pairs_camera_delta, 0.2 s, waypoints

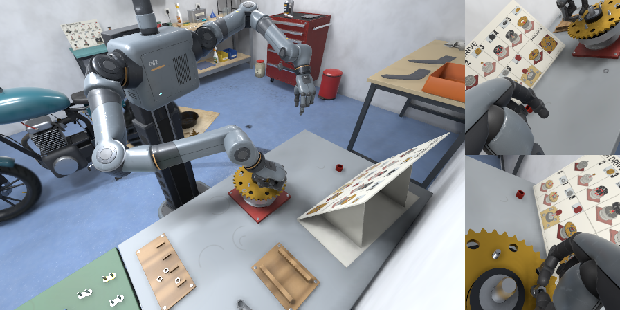R 128 104 723, 3 72 69, 100 -4 0, 0, tips 16 32 108, 25 54 107, 6 44 65, -13 42 58. L 299 -210 952, 6 75 65, -18 -64 75, 36, tips 17 -10 124, 27 -82 125, 6 -44 75, -13 -40 67. Base. Camera 668, -6 -75 -66

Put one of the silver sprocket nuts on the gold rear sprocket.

R: position x=+0 y=+1 z=+0 rotation rx=-0.5 ry=-0.3 rz=-0.4 grip=+6 thumb thumb_x=+0 thumb_y=-5 thumb_z=+0 index index_x=+0 index_y=+6 index_z=+0 middle middle_x=+0 middle_y=+0 middle_z=+0 ring ring_x=+0 ring_y=-2 ring_z=+1 | L: position x=+0 y=+0 z=+0 grip=-1 thumb thumb_x=+0 thumb_y=+0 thumb_z=+0 index index_x=+0 index_y=+0 index_z=+0 middle middle_x=+0 middle_y=+0 middle_z=+0 ring ring_x=+0 ring_y=+0 ring_z=-1 | base forward=+0 left=+0 turn_left=+0.0
